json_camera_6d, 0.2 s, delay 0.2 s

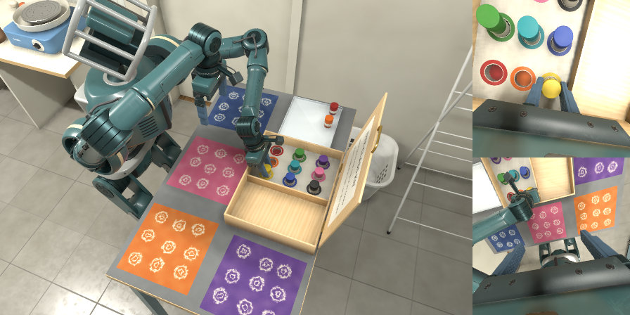R -61 -142 979, 5 61 79, -38 74 -55, 110. L 109 43 1269, 35 67 66, -39 74 -55, 32. Base. Camera 1091, -5 -61 -79
{"right": {"position": [-0.061, -0.142, 0.979], "rotation": [0.922, 0.279, -0.269, -0.385, 0.745, -0.545], "gripper": 0.110}, "left": {"position": [0.109, 0.043, 1.269], "rotation": [0.855, 0.062, -0.515, -0.386, 0.740, -0.551], "gripper": 0.032}, "base": [0.000, 0.000, 0.000]}

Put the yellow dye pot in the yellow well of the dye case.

{"right": {"position": [-0.061, -0.142, 0.979], "rotation": [0.922, 0.279, -0.269, -0.384, 0.745, -0.545], "gripper": 0.110}, "left": {"position": [0.109, 0.046, 1.273], "rotation": [0.855, 0.062, -0.516, -0.386, 0.740, -0.550], "gripper": 0.024}, "base": [0.000, 0.000, 0.000]}
